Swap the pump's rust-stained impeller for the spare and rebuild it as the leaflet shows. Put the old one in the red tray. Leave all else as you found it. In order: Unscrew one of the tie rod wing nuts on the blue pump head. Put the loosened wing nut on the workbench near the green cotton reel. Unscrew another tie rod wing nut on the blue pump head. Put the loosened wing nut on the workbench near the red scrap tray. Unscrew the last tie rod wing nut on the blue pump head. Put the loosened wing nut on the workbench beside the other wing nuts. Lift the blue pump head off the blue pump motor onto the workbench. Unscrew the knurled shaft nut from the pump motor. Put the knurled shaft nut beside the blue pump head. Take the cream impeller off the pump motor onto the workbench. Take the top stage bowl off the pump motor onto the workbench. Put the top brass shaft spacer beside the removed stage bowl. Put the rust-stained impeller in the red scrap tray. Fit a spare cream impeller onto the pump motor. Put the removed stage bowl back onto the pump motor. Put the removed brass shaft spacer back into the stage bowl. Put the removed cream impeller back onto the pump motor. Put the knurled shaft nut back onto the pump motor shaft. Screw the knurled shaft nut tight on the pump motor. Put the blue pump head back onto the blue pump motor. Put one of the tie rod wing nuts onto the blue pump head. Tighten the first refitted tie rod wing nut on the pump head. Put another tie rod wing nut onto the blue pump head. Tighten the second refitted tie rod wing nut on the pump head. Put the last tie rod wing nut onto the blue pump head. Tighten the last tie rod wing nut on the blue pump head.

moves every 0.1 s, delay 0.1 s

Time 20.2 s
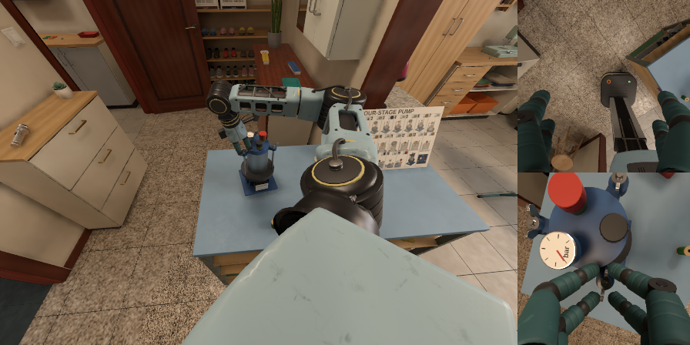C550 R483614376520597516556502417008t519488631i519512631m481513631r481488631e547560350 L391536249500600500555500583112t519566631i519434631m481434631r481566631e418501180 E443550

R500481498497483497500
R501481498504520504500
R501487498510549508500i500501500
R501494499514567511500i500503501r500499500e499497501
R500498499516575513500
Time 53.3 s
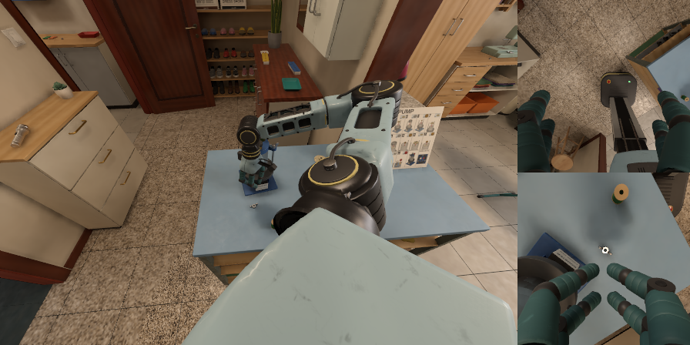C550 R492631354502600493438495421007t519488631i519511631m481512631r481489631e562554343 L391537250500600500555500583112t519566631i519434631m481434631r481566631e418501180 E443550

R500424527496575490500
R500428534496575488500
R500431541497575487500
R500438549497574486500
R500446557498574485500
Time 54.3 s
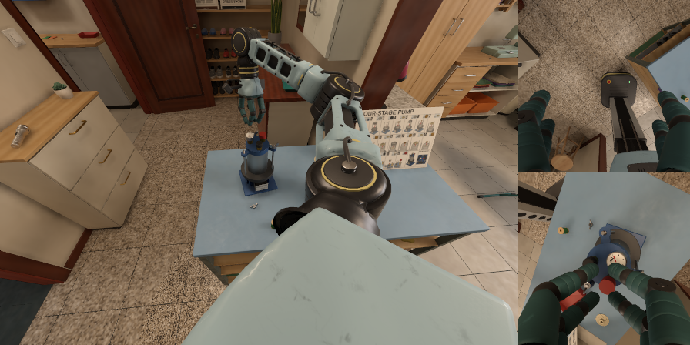C550 R492592392505597474453525585008t519487631i519512631m481513631r481487631e543555351 L391537249500600500555500583112t519566631i519434631m481434631r481566631e418501180 E443550

R501529532e467503504
R502526517
R501517507
R501508502502501500500
hold
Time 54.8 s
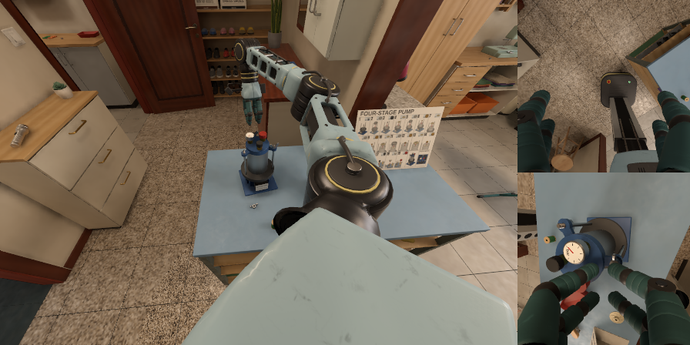C550 R492601403506596474475527593008t519487631i519512631m481513631r481487631e531556353 L391537249500600500555500583112t519566631i519434631m481434631r481566631e418501180 E443550

hold
hold
R499508498
R499517498
R499525498
R500528498
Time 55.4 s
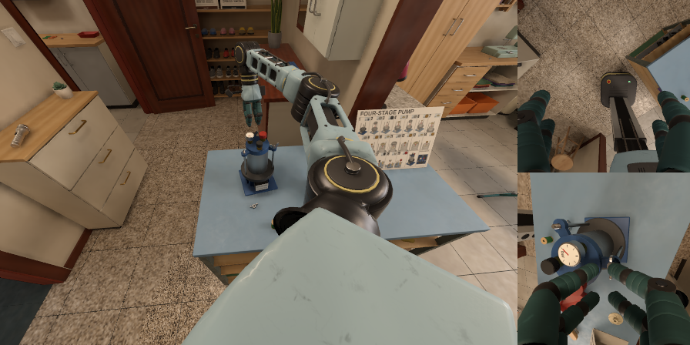C550 R492605403506597475475526593008t519487631i519512631m481513631r481487631e531557353 L391537249500600500555500583112t519566631i519434631m481434631r481566631e418501180 E443550

R500526498
R501522498500497501500
R501514498499477506500
R501507498497454512500
R500502498496436517500
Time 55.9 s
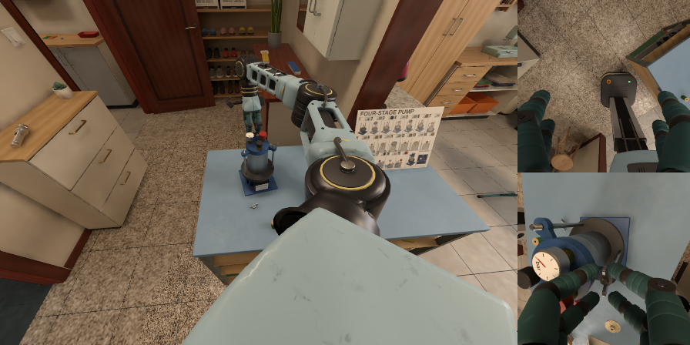C550 R492614403506597475464526590008t519487631i519512631m481513631r481487631e531560353 L391537249500600500555500583112t519566631i519434631m481434631r481566631e418501180 E443550

R500500498495427519500
R500500499495423520500
R500499499495422520500r500502500e497499500
R500499498495421520500i500498499
R501499498495421520500r500503500
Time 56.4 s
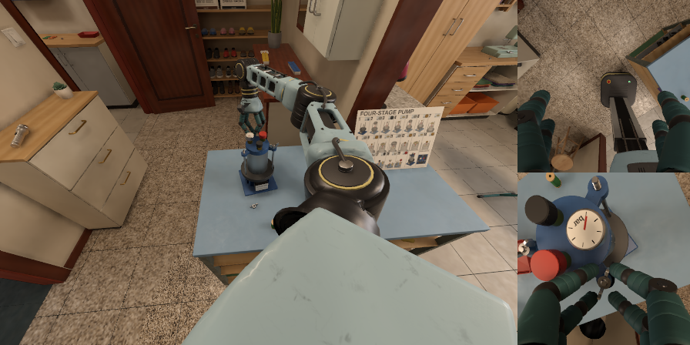C550 R492614403506597475405513527010t519487631i519514632m481513631r481485631e531560353 L391537249500600500555500583112t519566631i519434631m481434631r481566631e418501180 E443550

R501499498495421520500r500504499
R501499498494421520500i500497499r500504499
R500498498494421520500e496499500
R500498498494421520500i500496499r500504499
R500498498495422521500
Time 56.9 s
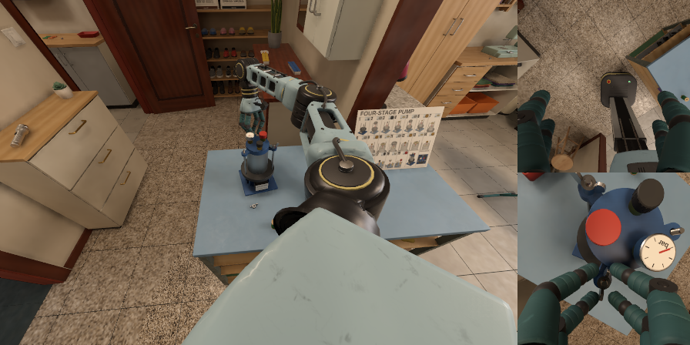C550 R492614403507597475430486430010t519487631i519514632m481513631r481487632e531560353 L391537249500600500555500583112t519566631i519434631m481434631r481566631e418501180 E443550

R501497498495426520500
R501489498i500496498r500503498
R501481498499481505500r500503498
R500481499502520495500
R500487498504549487500i500500501e498493501
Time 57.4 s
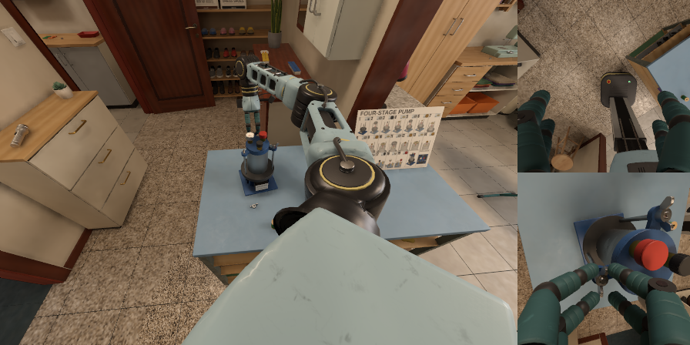C550 R492612403506597475508474404007t519487631i519511630m481513631r481488631e531559353 L391537249500600500555500583112t519566631i519434631m481434631r481566631e418501180 E443550

R500493498505567482500i500502501r500499501
R500497498505575480500r500498501
R500499498505578480500
R500499498505579480500
R501499498506580480500
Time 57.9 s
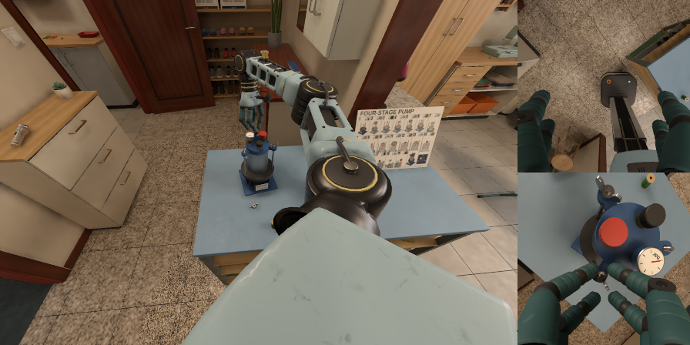C550 R492609403506597475424488436008t519487631i519512631m481513631r481488631e531558353 L391537249500600500555500583112t519566631i519434631m481434631r481566631e418501180 E443550

R501499498506580479500
R501499498506580479500
R500499498505579480500e498497500
R500499498505579480500
R501499498505580480500
